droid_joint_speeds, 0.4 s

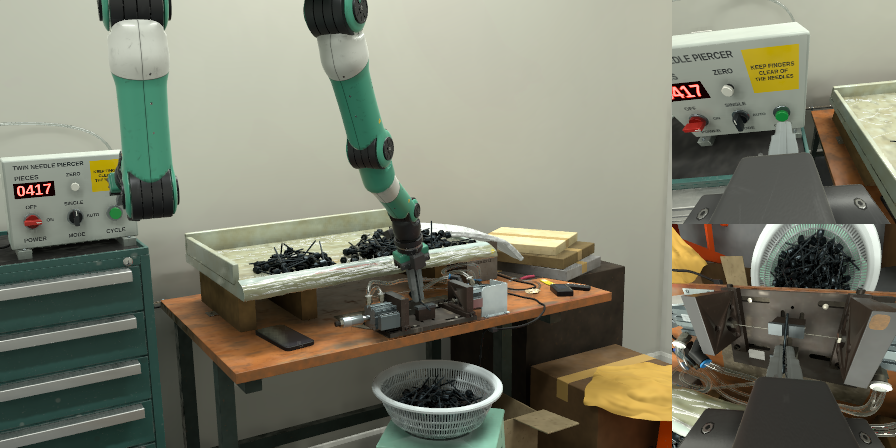R joints 65 19 36 0 -37 128, 159 -546 68, 12 -28 -95, 24 94 -25, 4. L joints -18 -6 112 -11 -42 11, 443 88 360, 89 -16 -42, -18 -98 0, 0. Torso joints 460. Base. Camera -1148 668 587, 79 -58 -18, -60 -80 -4

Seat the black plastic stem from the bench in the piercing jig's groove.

[0.00, 0.02, -0.06, 0.00, 0.04, 0.00, 0.77, 0.00, 0.00, 0.00, 0.00, 0.00, 0.00, 1.00, 0.000, 0.000, 0.000, 0.000]
